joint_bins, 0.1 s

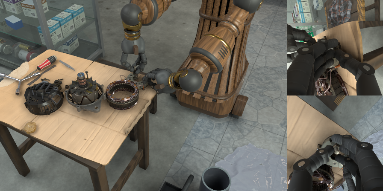R joints 8 -6 93 -6 -102 -134, 494 -198 552, 0 0 -100, -69 72 0, 9, tips 0 -11 144, 23 3 146, 0 15 147, -23 6 146. L joints 36 -14 26 45 -81 -117, 513 -112 526, -30 -79 -54, 20 50 -84, 0, tips 0 7 144, 23 -4 146, 0 -7 147, -23 -8 148. Torso joints 582. Camera 1271 288 1242, -64 -37 -68, -48 88 -2

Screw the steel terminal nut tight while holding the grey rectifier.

128 128 128 128 128 151 0 128 128 128 128 128 128 128 128 128 128 128 128 128 128 128 128 128 128 0 128 128 128 128 128 128 128 128 128 128 128 128 128
